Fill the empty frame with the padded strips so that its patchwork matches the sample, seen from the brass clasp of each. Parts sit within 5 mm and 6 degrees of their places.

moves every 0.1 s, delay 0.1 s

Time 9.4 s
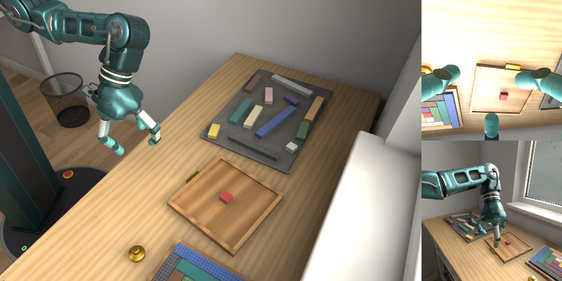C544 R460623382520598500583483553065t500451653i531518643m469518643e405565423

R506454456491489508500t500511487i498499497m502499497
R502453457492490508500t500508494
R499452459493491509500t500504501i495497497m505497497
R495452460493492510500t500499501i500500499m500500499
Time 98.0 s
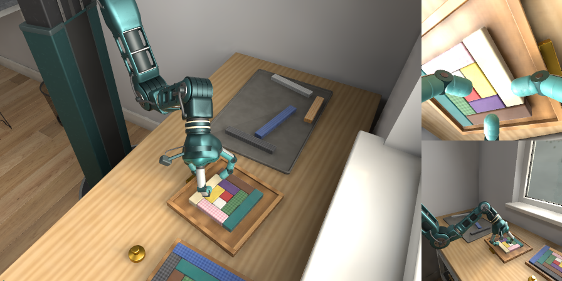C544 R502662382521596484518513598048t500468636i528516637m472516637e457643451

R540488541491484501500
R544492543493483500500
R544494543495483499500
R544495543497482499500
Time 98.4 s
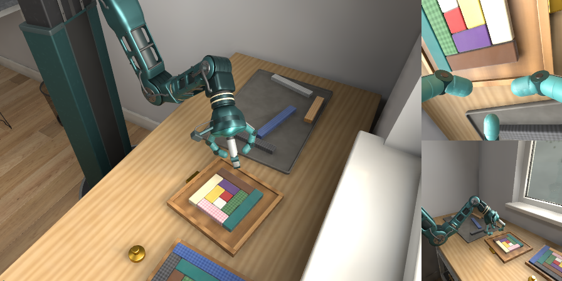C544 R520657399524594477496524597048t500468636i528516637m472516637e461645460

R544496544498482499500
R544497544499482499500
R544499544499482499500
R544500544499482500500
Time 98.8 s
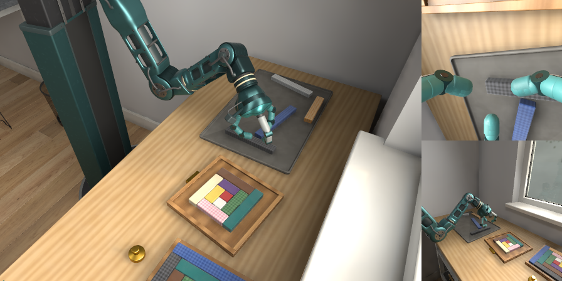C544 R539655418530593481471528591048t500468636i528516637m472516637e466644466

R545500543498482500500
R545501543499482500500
R544502544499482502500
R544503543499482505500
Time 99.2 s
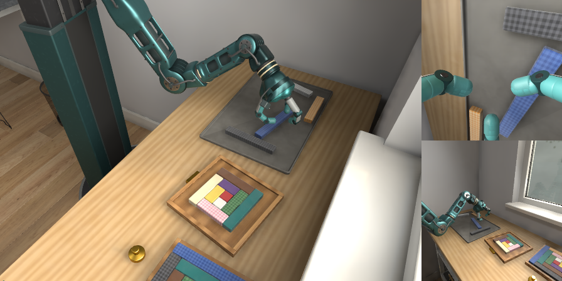C544 R559656437533594488447529580048t500468636i528516637m472516637e474641471

R544504542500482508500
R544506542501483512500
R543508540502484515500
R536509532502487516500
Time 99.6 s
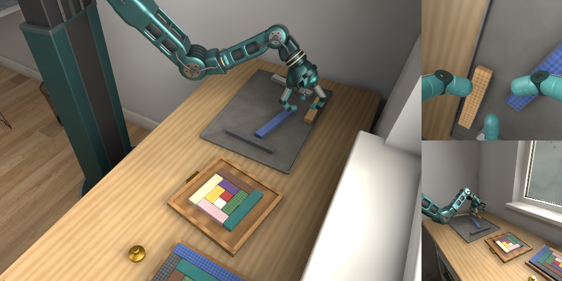C544 R578658455520598495425519563048t500468636i528516637m472516637e488631475

R527509524502490515500
R518510516502493511500
R509511508502496506500
R503509503
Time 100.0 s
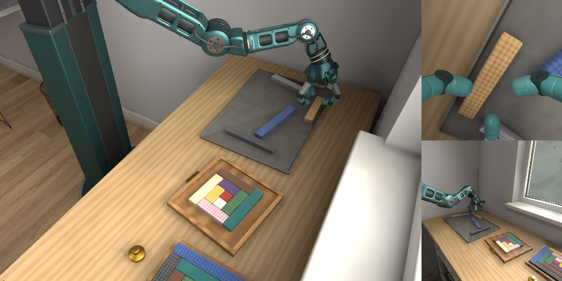C544 R588663465501600499415501552048t500468636i528516637m472516637e505612478

hold
R500501499500500500500
R500500499
hold
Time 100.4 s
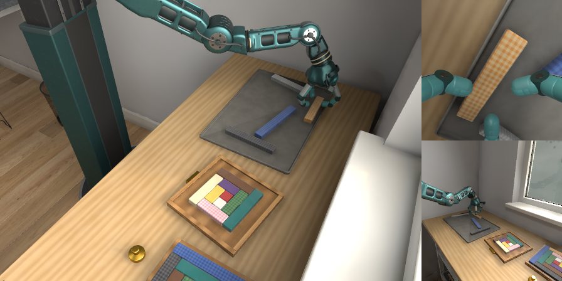C544 R588665465500600500414500551048t500468636i528516637m472516637e507609478

hold
R500500500
R500502500
R500507500
R499511500500500499500
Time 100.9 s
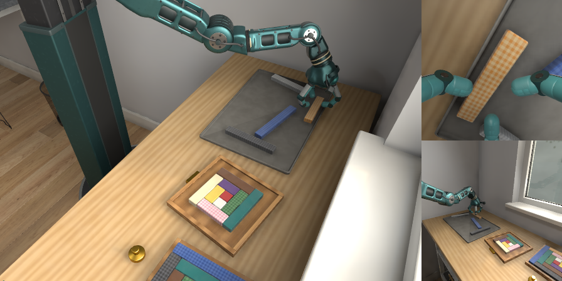C544 R588665465500600500414500551048t500468636i528516637m472516637e507609478

R499512500
R500510500
R500506500
R500503500
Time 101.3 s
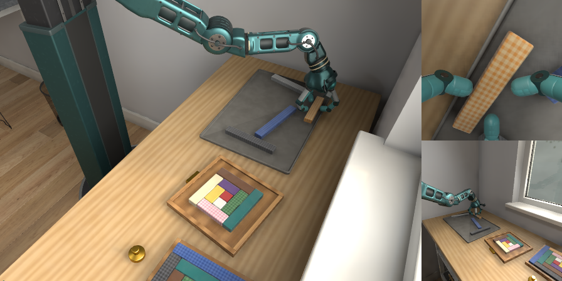C544 R588670465501600500414501551048t500468636i528516637m472516637e507610478

R500502500
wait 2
Rt500503500i497498500m502499500
Rt500504500i496498500m504498500
Ri495497500m505497500
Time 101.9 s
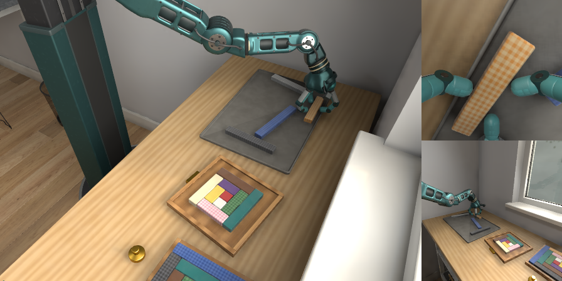C544 R588670465501600500414501551047t500469636i528516637m472516637e507610478

Rt500506500i495497500m505497500
Rt500501500i499500500m501500500
Rt500502499i497498498m503498498
Rt500503498i496498497m504498497
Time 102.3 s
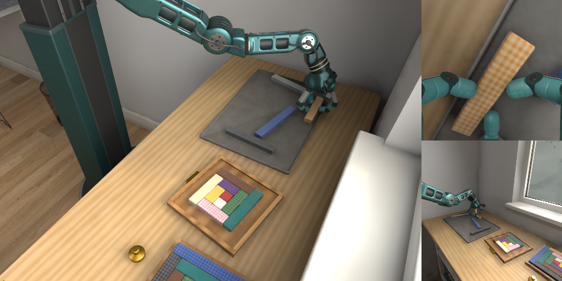C544 R588670465501600500414501551037t500473637i523513637m477513637e507610478

hold
Ri496498498m504498498
hold
hold
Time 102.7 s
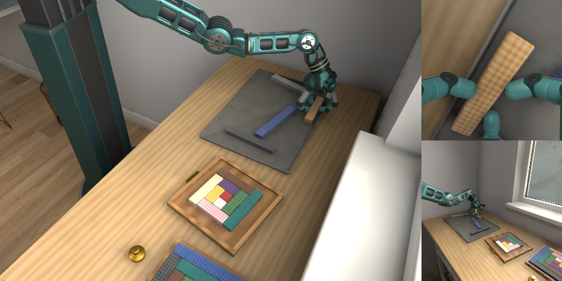C544 R588670465501600500414501551035t500473636i522513636m478513636e507610478

R500495500t500504498
R499488499500501500500
R496480495500503497500
R490475489500505493500
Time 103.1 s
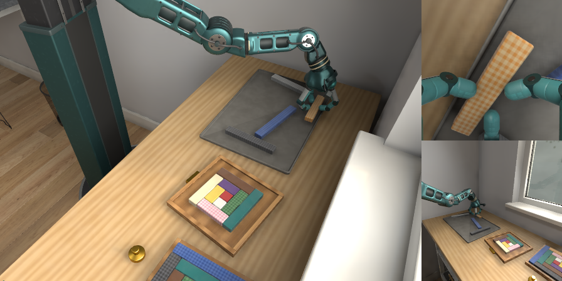C544 R588668465501600500414501552035t500473636i521512635m479512635e506610478

R481477479500509489500
R474483471499514487500
R468487464499517486500
R464488459500519486500
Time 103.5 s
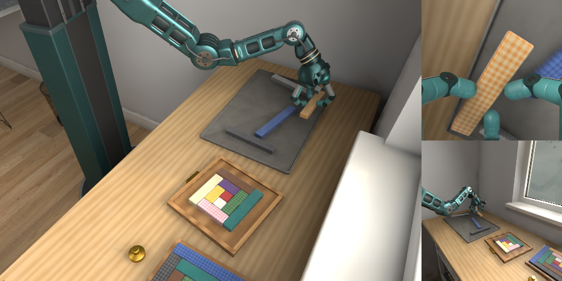C544 R581659457516599498423514563035t500473636i521512635m479512635e496624476

R461490455500521488500
R460492453500522491500
R460494453500522494500
R460495452501522496500i498498499m502498499
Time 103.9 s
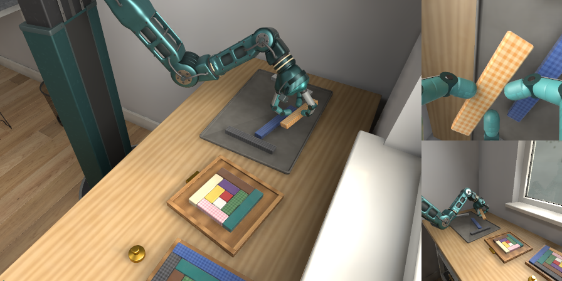C544 R565654439532594491448526582035t500473636i521512635m479512635e481636471

R460496452502522498500
R461497452503522499500
R461498452503522499500
R461499453502521499500i499498499m501498499
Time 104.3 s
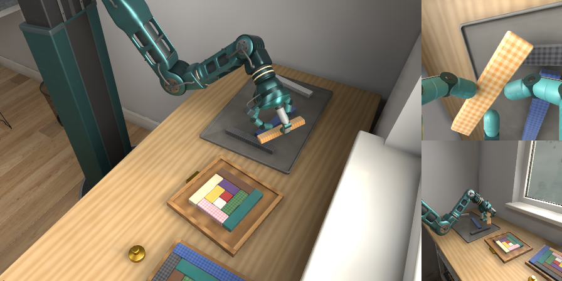C544 R548652418533593483479525594035t500473636i521512636m479512636e474640465

R461499453502521499500i499498499m501498499
R461500453502522500500i499498499m501498499
R461501453504522500500i499498499m501498499
R461502453506521500500i499498499m501498499
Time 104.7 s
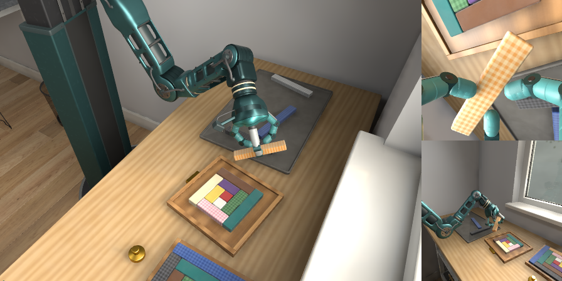C544 R531652398528593477510521597035t500473636i521512636m479512636e471639458

R462504453509521501500i499498499m501498499
R462505453512520503500i499498499m501498499
R463507454515519504500i499498499m501498499
R464509455519519504500i499498499m501498499
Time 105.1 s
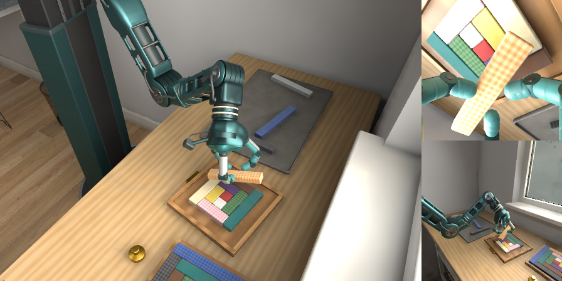C544 R514654378520596482539509591035t500473636i521512636m479512636e470634444

R468511459520517503500i499498499m501497499
R474512465519514503500i499498499m501497499
R481513477515509503500i499498499m501497499
R489513489508505502500i499498500m501497500
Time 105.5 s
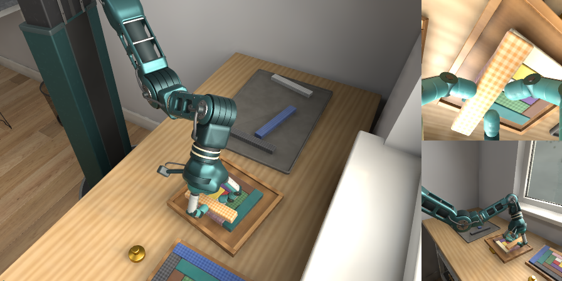C544 R500659361514599507561486578035t500473636i521512636m479512636e469619424

R496511497503502501500i499498500m501497500
Rt500505498i499497499m501497499
R500501500
hold
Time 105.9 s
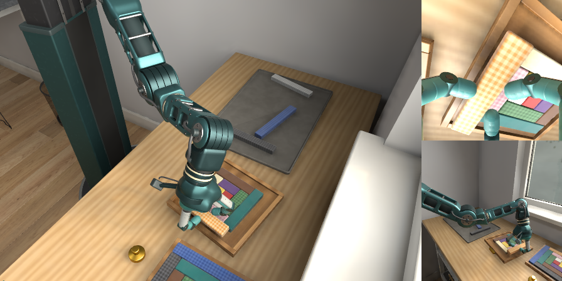C544 R497663358513598515565481574034t500473636i521512636m479512636e469613419

hold
R502506501499500500500
R503511501498500501500
R502509502
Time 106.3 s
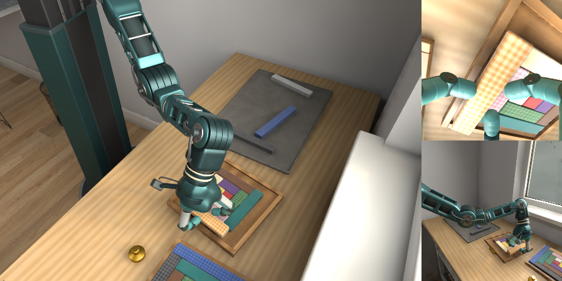C544 R497664358513598514565481574034t500473636i521512636m479512636e469614420

R502505502
R501505502
R500506501
R500505500
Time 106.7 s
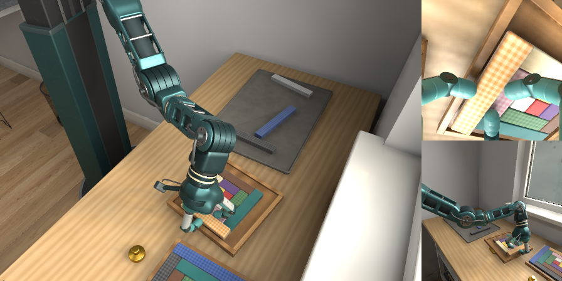C544 R498667359512599512565483574034t500473636i521512636m479512636e469615421

R501503500t500503499
Rt500501500i499500500m501500500
R500501500t500499500i501500500m499500500
Rt500498500i501501500m499501500
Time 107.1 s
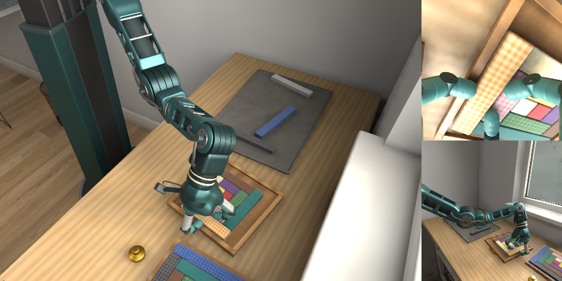C544 R498668359512599512565483574034t500473636i521512636m479512636e469615421

Rt500498500i502501500m498501500
Rt500497500i503502500m497502500
R500500500t500496500i506503500m494503500
Rt500497500i506504501m493504501
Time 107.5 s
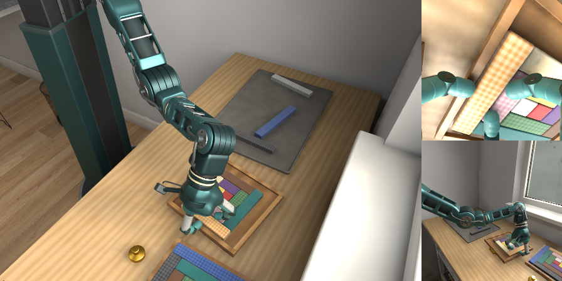C544 R498668359512599512565483574038t500470636i522513636m478513636e469615421

Rt500499500i506503501
Ri504503501
hold
hold
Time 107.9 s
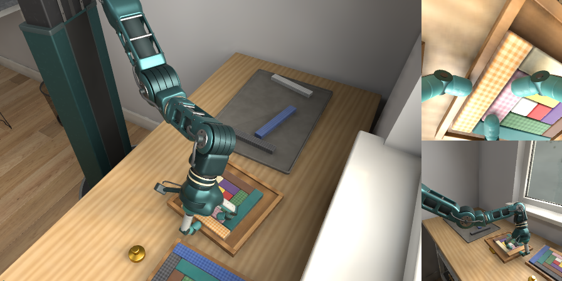C544 R498668359512599512565483574049t500468636i529517636m471516636e469615421

R500493500
R503485501500501499500
R516482502498505495500i499499500m501499500
R531485505497510491500i498499500
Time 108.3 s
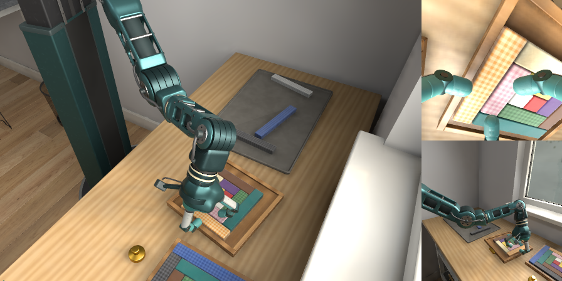C544 R499664359513598512566482573051t500468636i530517637m471517637e469615421

R545487510496514487500
R553488513497518484500
R555490516498520483500
R555489518500522483500
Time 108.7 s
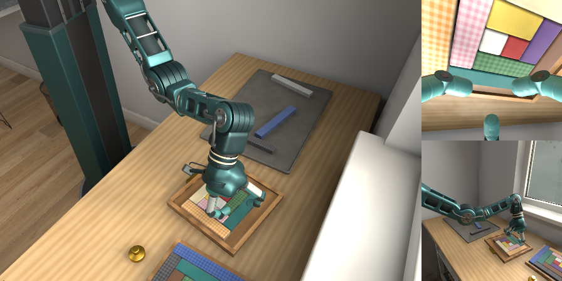C544 R520659363534594501576471558048t500468636i528516636m472516637e474614424

R553490522502524484500
R552490524502525484500
R550490526503527484500
R547490529505529484500
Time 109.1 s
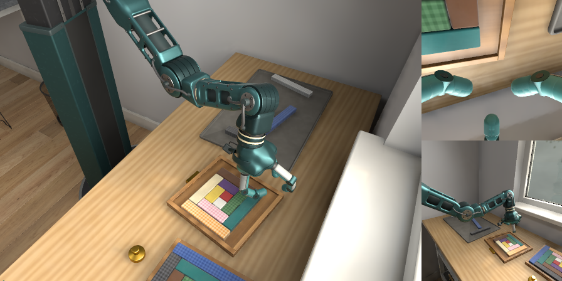C544 R543654372553583486583452528048t500468636i528516636m472516637e481614430

R543491531507530485500
R540493534508531486500
R536494536509533487500
R533495539509534487500
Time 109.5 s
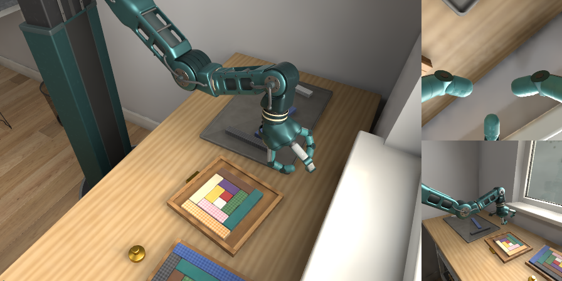C544 R562650385560573467574434486048t500468636i528516636m472516637e489615438

R529497541510534488500
R525499544511534488500
R520500546512533489500
R517502548513532490500
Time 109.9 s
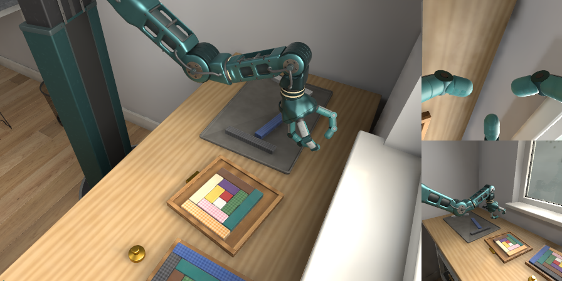C544 R574649403551569449543428445048t500468636i528516636m472516637e495616449

R514504551515531490500
R512506552516530491500
R509507554517528493500
R507507555517527494500
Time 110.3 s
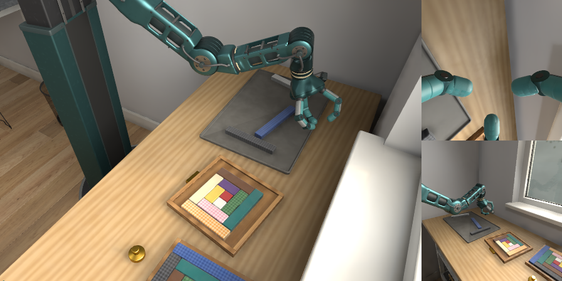C544 R579651425536575445502440420048t500468636i528516636m472516637e499617460

R504508555517525495500
R503509556518523496500
R501509557519521498500
R499508557519520499500
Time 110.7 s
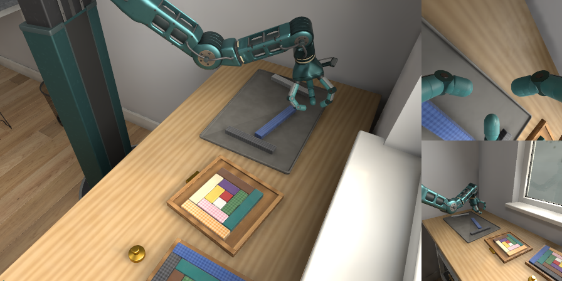C544 R581655450522586455468463413048t500468636i528516636m472516637e500618470

R497508557519519501500
R495508558520518502500
R493509558520517504500
R492508557519515505500
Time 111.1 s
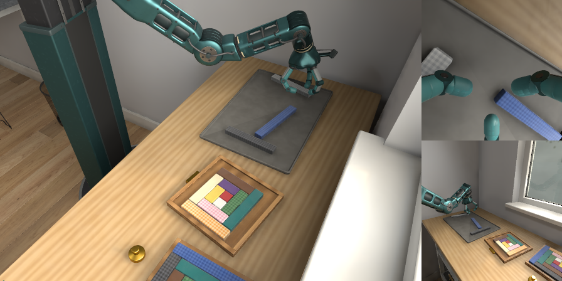C544 R579659476511597477444487418048t500468636i528516636m472516637e500619477

R491508550516513505500
R491508541513510505500
R494509526509506504500
R497510513505503502500
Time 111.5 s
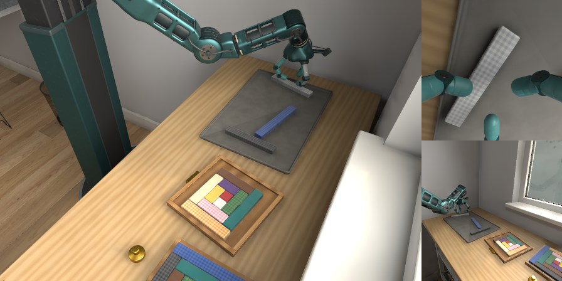C544 R576662496501600497431499427048t500468636i528516636m472516637e499621483

R499507504
hold
R500500500500500500500
hold
R500501499
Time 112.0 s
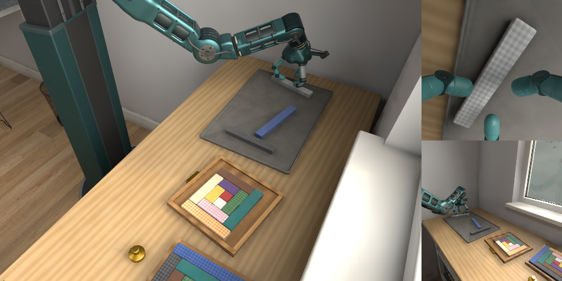C544 R575665498500600500430500429048t500468636i528516636m472516637e498621484

R500506499
R499511500
R499511500
R500509500
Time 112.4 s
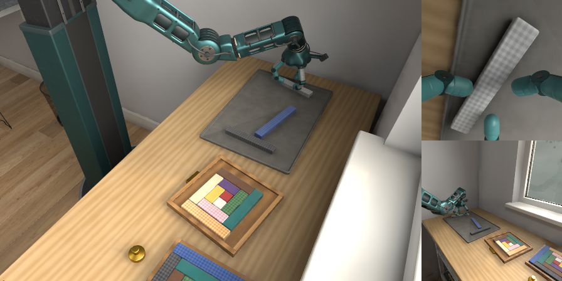C544 R575668498500600500430500429048t500468636i528516636m472516637e498622484

R500507500
R500504500
hold
hold
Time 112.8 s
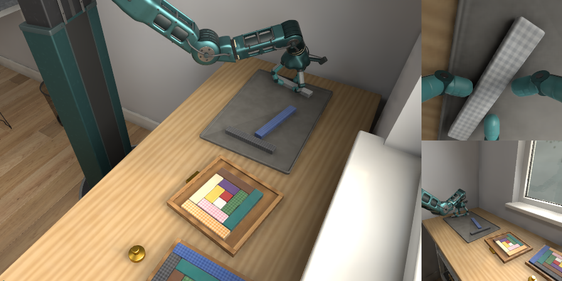C544 R575670498500600500430500429048t500468636i528516636m472516637e497623484

Rt500502500i497499500m502499500
Rt500504500i496497500m504498500
Rm504497500
Rt500503500i496497500m504497500
Rt500505500i496497500m504497500
Rt500502499i498499499m502499499
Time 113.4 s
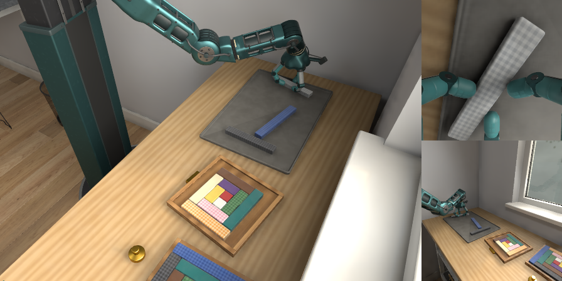C544 R575670498500600500430500429037t500473637i523513637m477513637e497623484

Rt500503498i496498497m504498497
hold
Rt500504499i496498498m504498498
Rt500504499
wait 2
R500495500
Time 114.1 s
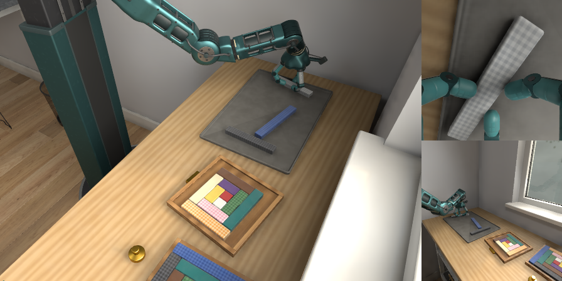C544 R575670498500600500430500429035t500473637i521512635m479512636e497623484

R499489499
R496481495500502497500
R491476488501505494500
R482477476501509489500
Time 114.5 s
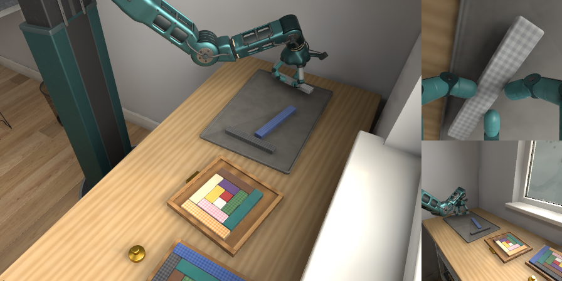C544 R574665497503600500428502430035t500473637i521512635m479512636e497624483

R473482466501513485500
R466487459502516485500
R465489456502517487500
R464491453502518490500
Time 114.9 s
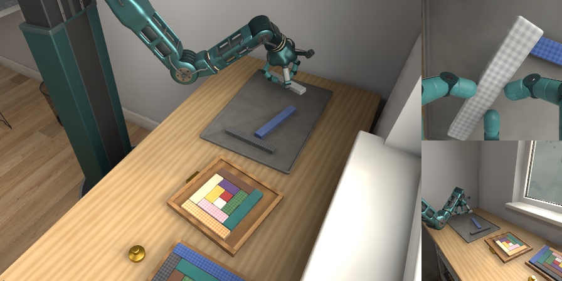C544 R563657482524597500418520446034t500473637i521512635m479512636e481637478

R464493452501518492500
R464495452501518495500
R464496452501519498500
R465497452501519500500
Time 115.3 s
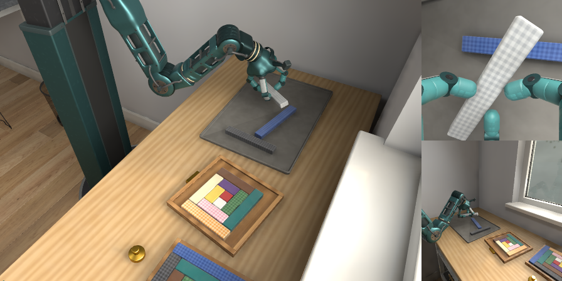C544 R547653462534594494410531469034t500473637i521512635m479512636e464646474

R465498451501519500500
R465499451501519501500
R464499451501519501500
R464500451501519501500
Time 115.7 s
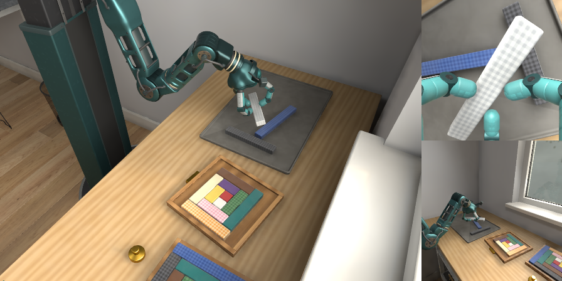C544 R532652441532594487405531496034t500473637i521512635m479512636e455649471

R464501452501519501500
R465502452501519501500
R465503451501519502500
R465505451502519503500
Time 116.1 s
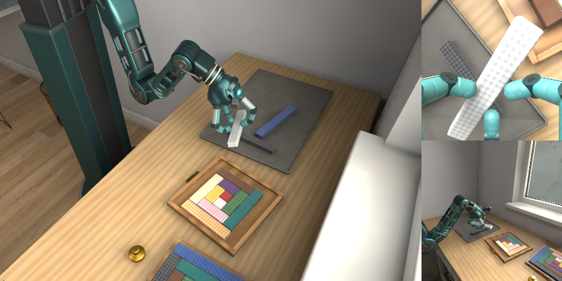C544 R516653420527595481408531523034t500473637i521512635m479512636e449649467

R465506452503519503500
R466507452505518503500
R466509453506517503500
R469512457506516502500
